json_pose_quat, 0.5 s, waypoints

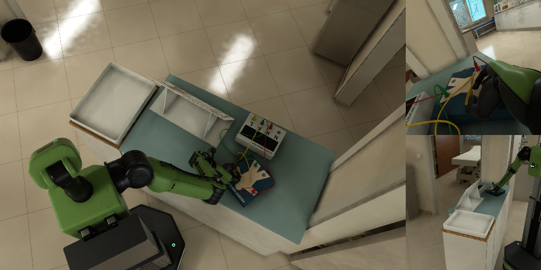R 28 -603 893, -1 -82 -58, -100 1 1, 8, tips 18 31 106, 19 62 108, 7 44 64, -11 43 56. Base. Camera -320 -176 2526, 33 -20 -92, -45 -89 3
{"arm": {"position": [0.028, -0.603, 0.893], "rotation": [0.331, 0.627, -0.629, 0.320], "gripper": 0.008, "thumb": [0.018, 0.031, 0.106], "index": [0.019, 0.062, 0.108], "middle": [0.007, 0.044, 0.064], "ring": [-0.011, 0.043, 0.056]}, "base": [0.000, 0.000, 0.000]}

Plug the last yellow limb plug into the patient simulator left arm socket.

{"arm": {"position": [0.029, -0.614, 0.912], "rotation": [0.314, 0.658, -0.596, 0.337], "index": [0.018, 0.064, 0.108], "middle": [0.007, 0.044, 0.072], "ring": [-0.010, 0.041, 0.064]}}
